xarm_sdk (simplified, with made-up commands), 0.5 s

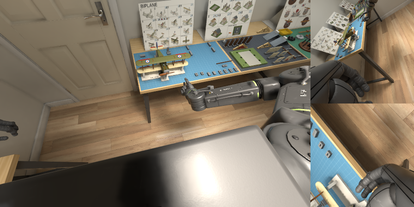R 483 -276 914, 100 1 0, 0 -22 -98, 24, tips 12 21 105, 20 58 105, 5 58 105, -8 34 55, -18 33 50. L 302 448 1043, 0 0 -100, -50 87 0, 14, tips 12 -26 104, 20 -53 105, 5 -53 105, -8 -34 55, -18 -33 50. Base. Head -12 62. Camera 114 -14 1424, 46 -10 -88, -22 -98 0
right.set_servo_cartesian([482.5, -275.6, 914.1, -90.0, -12.8, -89.7])
right.set_gripper_position(254)
right.move_thumb(12.5, 20.9, 104.6)
right.move_index(20.4, 57.6, 105.1)
right.move_middle(5.3, 57.6, 105.3)
right.move_ring(-8.2, 34.3, 54.8)
right.move_little(-18.1, 32.8, 49.9)
left.set_servo_cartesian([301.9, 448.1, 1043.0, 179.9, 0.1, -149.9])
left.set_gripper_position(147)
left.move_thumb(12.2, -26.2, 104.2)
left.move_index(19.5, -52.7, 104.9)
left.move_middle(5.3, -52.8, 105.3)
left.move_ring(-8.4, -33.6, 55.4)
left.move_little(-18.3, -33.0, 49.7)
base.move(0.0, 0.0, 0.0)
head.move(-12.4, 61.8)

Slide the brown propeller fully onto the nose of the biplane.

right.set_servo_cartesian([476.6, -283.8, 917.2, -89.8, -12.9, -89.8])
right.set_gripper_position(256)
right.move_thumb(12.5, 20.3, 104.5)
right.move_middle(5.3, 57.9, 105.1)
right.move_ring(-8.2, 34.3, 55.2)
right.move_little(-17.4, 32.7, 49.4)
left.set_servo_cartesian([302.7, 448.4, 1042.7, 179.8, 0.0, -149.9])
left.set_gripper_position(142)
left.move_thumb(12.2, -25.7, 103.5)
left.move_index(19.8, -53.5, 104.9)
left.move_middle(5.3, -52.2, 105.3)
left.move_ring(-8.4, -33.6, 55.9)
left.move_little(-17.7, -33.3, 48.8)
base.move(0.1, 0.1, 0.0)
